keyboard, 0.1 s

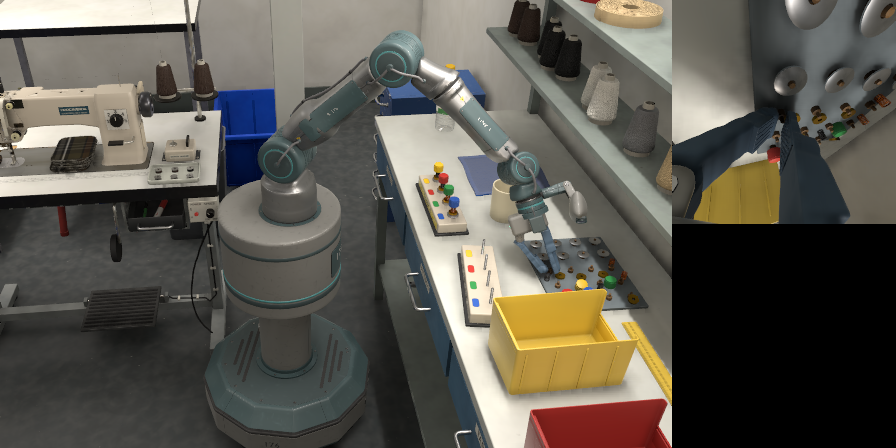R 506 1000 1290, 35 82 -45, 92 -39 -1, 9. Camera 1025, 0 56 83, 100 0 0

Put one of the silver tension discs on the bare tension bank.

> a12 s1
